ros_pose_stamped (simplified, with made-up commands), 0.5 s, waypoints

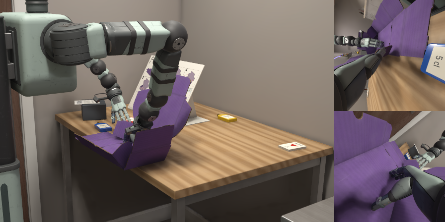R 366 7 773, 6 4 -100, -4 100 4, 81, tips 13 -11 103, 18 89 104, 4 89 106, -10 90 102. L 463 252 802, 34 -17 -92, 41 91 -2, 23, tips 47 -87 62, 22 -118 84, 4 -127 88, -15 -122 82. Base. Camera -357 -1296 1307, 54 81 -25, 83 -55 1
right_pose: {position: {x: 0.3656, y: 0.0068, z: 0.7725}, orientation: {x: -0.019, y: 0.999, z: 0.021, w: 0.028}}
right_gripper: {position: 0.0806}
right_thumb: {thumb_x: 0.0126, thumb_y: -0.0110, thumb_z: 0.1031}
right_index: {index_x: 0.0179, index_y: 0.0892, index_z: 0.1041}
right_middle: {middle_x: 0.0037, middle_y: 0.0890, middle_z: 0.1057}
right_ring: {ring_x: -0.0101, ring_y: 0.0899, ring_z: 0.1019}
left_pose: {position: {x: 0.4625, y: 0.2516, z: 0.8018}, orientation: {x: 0.203, y: 0.960, z: -0.050, w: 0.189}}
left_gripper: {position: 0.0230}
left_thumb: {thumb_x: 0.0466, thumb_y: -0.0872, thumb_z: 0.0622}
left_index: {index_x: 0.0220, index_y: -0.1184, index_z: 0.0842}
left_middle: {middle_x: 0.0035, middle_y: -0.1273, middle_z: 0.0876}
left_ring: {ring_x: -0.0148, ring_y: -0.1218, ring_z: 0.0822}
base: {forward: 0.0000, left: 0.0000, turn_left: 0.000}

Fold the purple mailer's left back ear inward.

right_pose: {position: {x: 0.3652, y: 0.0047, z: 0.7604}, orientation: {x: -0.020, y: 1.000, z: 0.004, w: 0.024}}
right_thumb: {thumb_x: 0.0136, thumb_y: -0.0061, thumb_z: 0.1050}
right_middle: {middle_x: 0.0022, middle_y: 0.0939, middle_z: 0.1054}
right_ring: {ring_x: -0.0100, ring_y: 0.0898, ring_z: 0.1019}
left_pose: {position: {x: 0.4650, y: 0.1816, z: 0.8016}, orientation: {x: 0.219, y: 0.961, z: 0.002, w: 0.170}}
left_gripper: {position: 0.0236}
left_thumb: {thumb_x: 0.0465, thumb_y: -0.0872, thumb_z: 0.0622}
left_index: {index_x: 0.0228, index_y: -0.1200, index_z: 0.0817}
left_middle: {middle_x: 0.0034, middle_y: -0.1291, middle_z: 0.0855}
left_ring: {ring_x: -0.0148, ring_y: -0.1198, ring_z: 0.0837}
base: {forward: 0.0000, left: 0.0002, turn_left: 0.001}
